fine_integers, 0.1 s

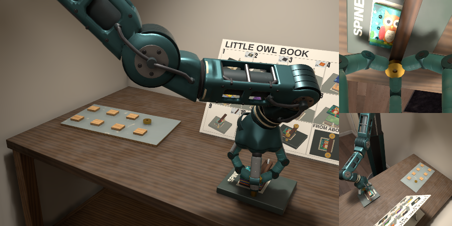R 470 -241 900, 3 -4 -100, 1 -100 4, 21, tips 0 -19 136, 16 9 136, -16 9 136. Base. Camera -104 -585 1330, 63 68 -39, 74 -67 2
46971,-24105,90010,31059,181,504,2087,0,-1936,13554,1612,931,13611,-1578,911,13601,0,0,0

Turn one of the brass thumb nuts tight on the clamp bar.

46999,-24089,90036,30349,-7381,772,606,0,-1565,13341,1014,511,13163,-995,421,13119,-1,0,2
